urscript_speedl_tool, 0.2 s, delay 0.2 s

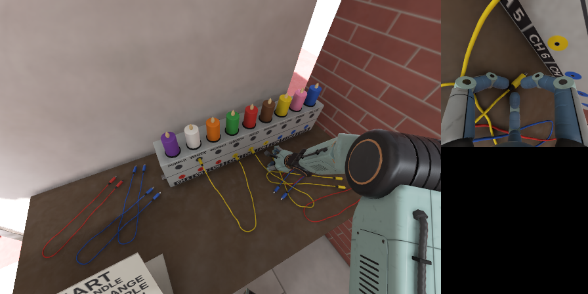R 260 705 491, -12 79 60, 77 -30 56, 23, tips 0 -19 132, 17 10 132, -17 10 132. Base. Head 30 51. Camera 714, 0 78 63, 100 0 0

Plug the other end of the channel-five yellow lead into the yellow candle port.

speedl(in_tool([-0.005, -0.003, 0.004, 0.00, 0.00, 0.00]), a=5)
rq_move(232)
set_thumb([0.000, 0.000, 0.000])
set_index([-0.003, -0.007, 0.000])
set_middle([0.000, 0.000, 0.000])
set_base([0.000, 0.000, 0.00])
set_head([0.00, 0.00])
